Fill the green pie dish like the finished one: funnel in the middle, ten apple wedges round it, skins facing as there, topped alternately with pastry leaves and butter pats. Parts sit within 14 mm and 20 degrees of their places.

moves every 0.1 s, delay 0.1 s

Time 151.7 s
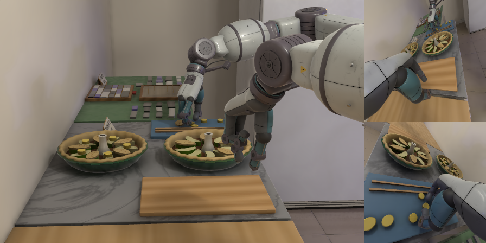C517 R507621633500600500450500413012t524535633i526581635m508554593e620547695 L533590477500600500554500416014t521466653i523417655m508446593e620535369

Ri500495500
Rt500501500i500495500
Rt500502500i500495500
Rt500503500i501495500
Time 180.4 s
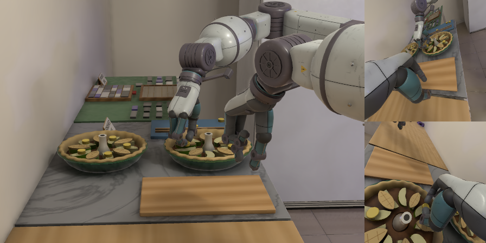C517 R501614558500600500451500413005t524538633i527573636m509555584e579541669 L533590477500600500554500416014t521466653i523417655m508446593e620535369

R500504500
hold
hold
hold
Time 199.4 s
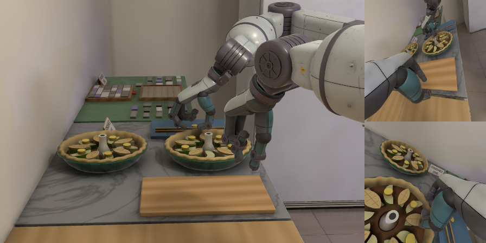C517 R508612593500600500403500526015t524533634i526583635m509554592e595542682 L533590477500600500554501416014t521466653i523417655m508446593e620535369

R508502565499485500500e567513539
R508504564499486500500e565516533
R507504556500488500500e556515525
R505504545500490500500e542510517
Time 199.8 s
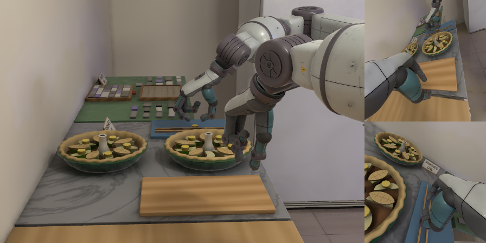C517 R511613618500600500400500507015t524533634i526583635m509554592e620547695 L533590477500600500554501416014t521466653i523417655m508446593e620535369

R504504531500493500500
R502503519500496500500
R501502509500498500500
hold
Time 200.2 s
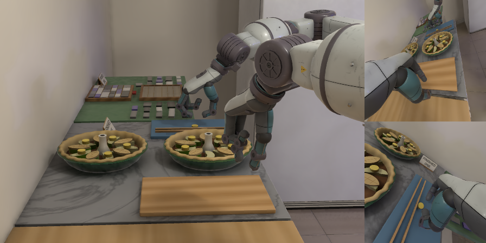C517 R512615626500600500400500500015t524533634i526583635m509554592e628549698 L533590477500600500554500416014t521466653i523417655m508446593e620535369

hold
hold
R499505498t501498499i500502500
R498510497
R496514496t500499500
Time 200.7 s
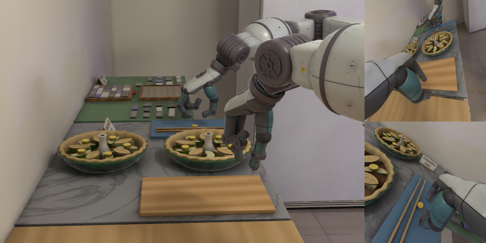C517 R512616627500600500400500499017t524532633i526584635m509554592e628549698 L533590477500600500554500416014t521466653i523417655m508446593e620535369

R495514495
R495512495
R497509497
R499505499
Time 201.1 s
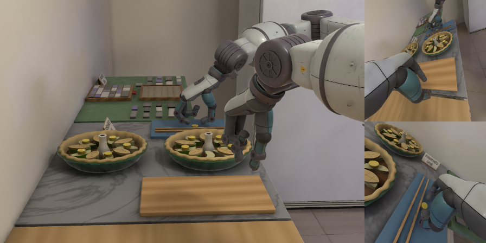C517 R510621625500600500400500499017t524532633i526585635m509554592e625550697 L533590477500600500554500416014t521466653i523417655m508446593e620535369

hold
hold
Rt500502500i500499500
R501500500t500505500i500495500
hold
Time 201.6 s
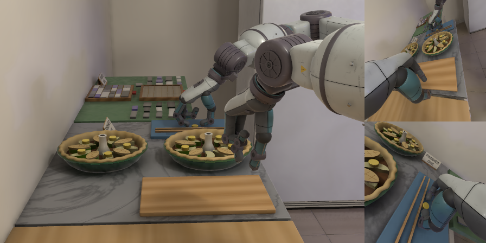C517 R510622625500600500400500499016t524533633i526584635m509554592e625550697 L533590477500600500554500416014t521466653i523417655m508446593e620535369

Ri500495500
Ri500495500
Rt500501500i501495500
Rt500502500i501495500
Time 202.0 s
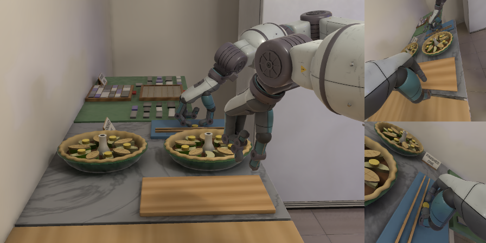C517 R510622625500600500400500499009t524537633i526577635m509554592e625550697 L533590477500600500554500416014t521466653i523417655m508446593e620535369

Rt500503500i500495500
Rt500503500i500495500
Rt500501500i500498500
Rt500501499i500499499m500500499
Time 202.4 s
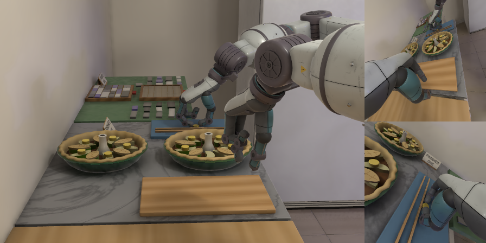C517 R510622625500600500400500499005t524539634i527573636m509554592e625550697 L533590477500600500554500416014t521466653i523417655m508446593e620535369

R500500500t500502498i500498498m500500496
R500496500t500504498i500497498
R500492499m500500496
R501487494i501497499m500500496
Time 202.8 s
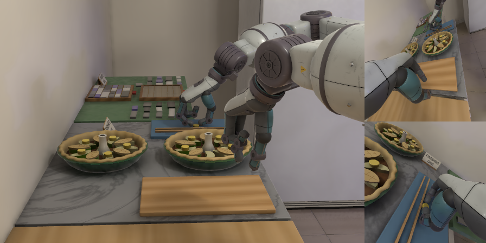C517 R510620625500600500400500499005t524539633i527573635m509554588e625550697 L533590477500600500554500416014t521466653i523417655m508446593e620535369

R501485488t501503499
R502483476m500500498
R504482464500499500500e479489493
R506481449e470485488
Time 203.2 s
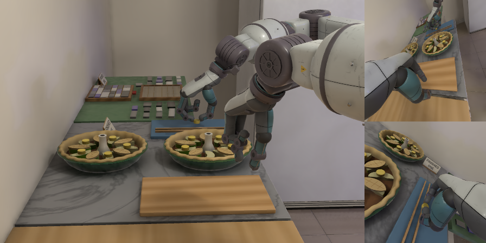C517 R511614616500600500400500499005t524539633i527573635m509555585e621548695 L533590477500600500554500416014t521466653i523417655m508446593e620535369

R507481440e462484483
R508483434500499499500e454485477
R508485432e452484474
R507487432500499500500e449483468
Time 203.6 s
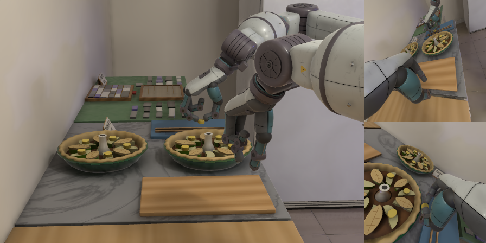C517 R514607591500600500400500498005t524539633i527573635m509555585e604541687 L533590477500600500554500416014t521466653i523417655m508446593e620535369

R508491432500498500500e449484464
R508494433e450485461
R508501435e451491459
R507507444500499500500e458494462
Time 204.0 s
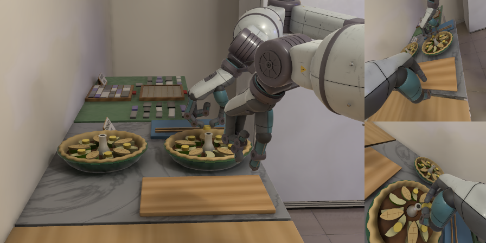C517 R517604564500600500400500497005t524539633i527573635m509555585e584536672 L533590477500600500554500416014t521466653i523417655m508446593e620535369

R505512455e466500468
R504516470499499500500e477504476
R503514481
R501509492
